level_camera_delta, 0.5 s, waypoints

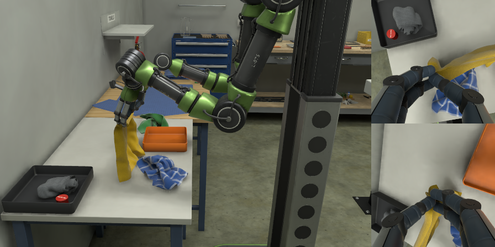R -228 471 1368, -33 95 0, 88 30 37, 0, tips 0 -5 145, 12 4 146, -12 5 147. L -218 440 1126, -33 94 1, 33 11 94, 0, tips 0 2 143, 12 -5 146, -12 -3 146. Base. Camera 686, 0 37 93, 100 -1 0

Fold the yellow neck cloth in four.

R485515499500500499501t500519489i500484492m500483491 L484504501498503499500t500484491i500514493m500516492 B500500500
